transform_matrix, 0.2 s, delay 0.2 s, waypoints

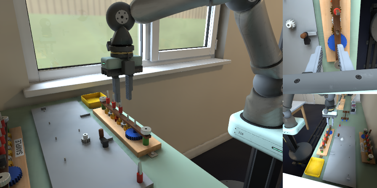R 607 -157 942, 0 0 -100, -100 -1 0, 28. Camera 863 333 1143, -52 -79 -33, -84 55 0
matrix: 0.005 -1.000 0.004 0.607 -1.000 -0.005 0.004 -0.157 -0.004 -0.004 -1.000 0.942; gripper: 0.028

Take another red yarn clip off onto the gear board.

matrix: 0.005 -1.000 0.004 0.586 -1.000 -0.005 0.014 -0.217 -0.014 -0.004 -1.000 0.918
